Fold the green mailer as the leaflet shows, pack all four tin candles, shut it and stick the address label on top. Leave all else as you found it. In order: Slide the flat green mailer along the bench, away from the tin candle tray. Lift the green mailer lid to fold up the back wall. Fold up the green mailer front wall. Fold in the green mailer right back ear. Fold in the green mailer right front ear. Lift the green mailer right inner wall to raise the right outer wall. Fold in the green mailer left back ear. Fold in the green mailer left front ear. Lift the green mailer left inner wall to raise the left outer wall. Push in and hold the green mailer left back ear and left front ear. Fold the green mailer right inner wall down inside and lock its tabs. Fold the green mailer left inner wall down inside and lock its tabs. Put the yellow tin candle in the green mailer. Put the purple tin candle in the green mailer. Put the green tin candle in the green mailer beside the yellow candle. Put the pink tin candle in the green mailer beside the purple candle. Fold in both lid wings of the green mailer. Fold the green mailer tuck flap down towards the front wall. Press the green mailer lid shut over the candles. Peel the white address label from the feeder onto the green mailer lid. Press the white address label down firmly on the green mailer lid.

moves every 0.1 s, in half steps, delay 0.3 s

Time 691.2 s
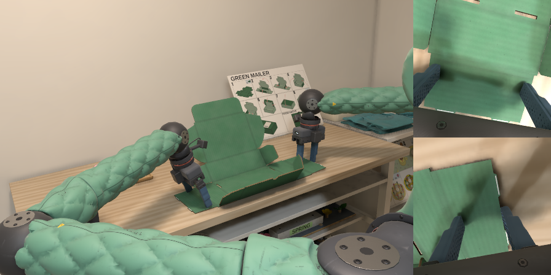C519 R580638572493600496586508550051e705579539 L486638517526595516551500414110e417593394

R486476490
R483476489
R483478487
R481482488
R483488489
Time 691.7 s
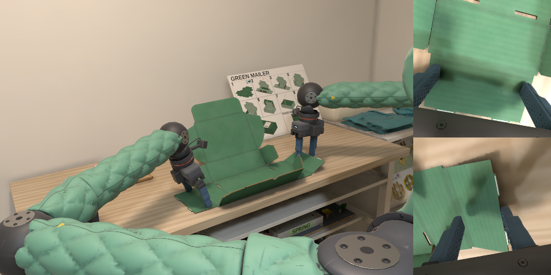C519 R579632572494600496586507550051e704576539 L486638517526595516551500414110e417592394

R497504497
R508522504
R513530506
R513528506
R515516507
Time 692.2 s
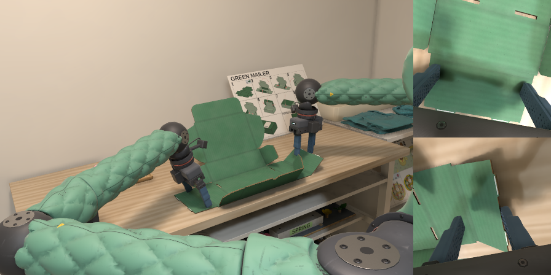C519 R577629571494600496586507550051e702575539 L486638517527595516551500414110e418592394

R521498512
R529488515e511494494
R531486517501500497460e509492495
R532490518505500490460
R527496516508500487460
